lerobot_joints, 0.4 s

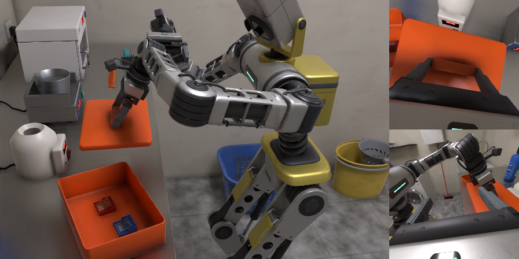R joints 34 37 4 122 -61 85 -31, 343 -132 252, -1 98 -18, 100 2 8, 110. L joints 105 18 -90 98 -105 87 81, 502 16 143, 50 0 -86, 1 -100 0, 99. Torso joints 392. Camera 447 1047 691, -14 -85 -51, -99 15 2
{"right_j1.pos": 34.1, "right_j2.pos": 36.5, "right_j3.pos": 4.3, "right_j4.pos": 121.7, "right_j5.pos": -60.5, "right_j6.pos": 84.5, "right_j7.pos": -31.3, "right_grip.pos": 100, "left_j1.pos": 104.7, "left_j2.pos": 18.2, "left_j3.pos": -90.5, "left_j4.pos": 98.2, "left_j5.pos": -105.3, "left_j6.pos": 86.9, "left_j7.pos": 81.0, "left_grip.pos": 90, "t1.pos": 391.6}

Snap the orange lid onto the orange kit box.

{"right_j1.pos": 34.1, "right_j2.pos": 36.6, "right_j3.pos": 4.3, "right_j4.pos": 121.7, "right_j5.pos": -60.6, "right_j6.pos": 84.5, "right_j7.pos": -31.3, "right_grip.pos": 100, "left_j1.pos": 106.1, "left_j2.pos": 34.3, "left_j3.pos": -89.4, "left_j4.pos": 109.3, "left_j5.pos": -103.8, "left_j6.pos": 90.7, "left_j7.pos": 81.7, "left_grip.pos": 81, "t1.pos": 391.6}
